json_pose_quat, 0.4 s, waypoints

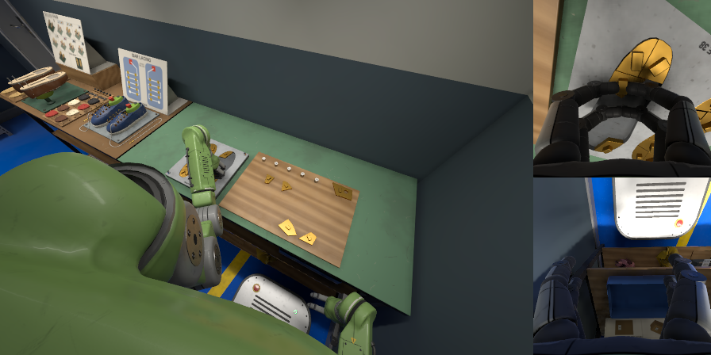R 189 -187 686, 0 0 -100, 0 100 0, 126, tips 18 -74 147, 18 74 147, -18 74 147, -18 -74 147. L 434 483 840, 6 0 -100, -42 91 -3, 7, tips 18 12 130, 18 -11 130, -18 -5 129, -18 5 129. Base. Head 27 54. Camera 96 34 1532, 52 26 -81, 46 -89 0
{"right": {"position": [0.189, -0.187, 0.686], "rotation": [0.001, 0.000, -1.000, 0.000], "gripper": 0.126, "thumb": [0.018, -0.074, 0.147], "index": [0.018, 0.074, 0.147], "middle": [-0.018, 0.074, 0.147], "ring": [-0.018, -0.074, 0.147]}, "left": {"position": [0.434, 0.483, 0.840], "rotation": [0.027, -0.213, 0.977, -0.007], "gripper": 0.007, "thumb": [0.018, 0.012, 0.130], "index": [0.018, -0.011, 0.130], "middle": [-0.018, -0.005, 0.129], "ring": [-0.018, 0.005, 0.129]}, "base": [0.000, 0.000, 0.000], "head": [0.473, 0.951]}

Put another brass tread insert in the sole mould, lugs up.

{"right": {"position": [0.189, -0.188, 0.686], "rotation": [0.001, 0.000, -1.000, -0.001]}, "left": {"gripper": 0.011, "thumb": [0.019, 0.015, 0.131], "index": [0.018, -0.014, 0.131], "middle": [-0.018, -0.007, 0.129], "ring": [-0.018, 0.007, 0.130]}}
